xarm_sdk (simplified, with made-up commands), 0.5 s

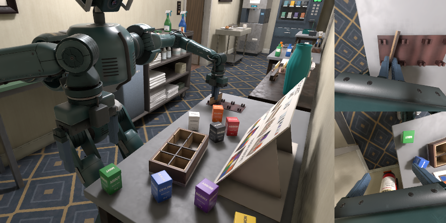R 382 -367 220, 1 0 -100, 0 100 0, 110. L 323 499 40, 0 0 -100, 97 -23 0, 9. Base. Camera 732 -622 516, -48 76 -44, 84 55 2
right.set_servo_cartesian([381.7, -367.0, 219.6, -179.9, 0.5, -180.0])
right.set_gripper_position(850)
left.set_servo_cartesian([323.1, 498.5, 39.9, -179.8, -0.1, 76.8])
left.set_gripper_position(67)
base.move(0.0, 0.0, 0.0)

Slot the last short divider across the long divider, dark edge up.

right.set_servo_cartesian([381.6, -367.2, 219.3, -179.9, 0.5, -180.0])
left.set_servo_cartesian([323.6, 498.3, 52.0, -179.9, 0.2, 76.6])
left.set_gripper_position(1)
base.move(-0.2, -0.1, 0.0)
